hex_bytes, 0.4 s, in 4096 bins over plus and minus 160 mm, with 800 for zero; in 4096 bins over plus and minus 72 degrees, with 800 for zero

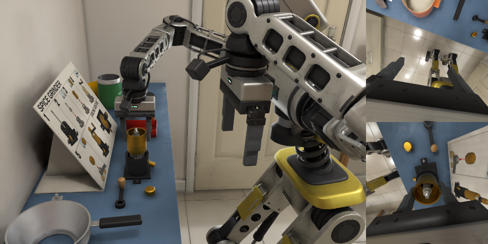R -126 464 859, 0 100 0, -100 0 -8, 58. L 101 269 495, 0 100 0, -17 0 99, 110. Base. Camera 589, 1 43 90, 100 -2 0

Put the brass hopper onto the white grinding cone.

80B8098608008008008F4800800800800800800000800800800
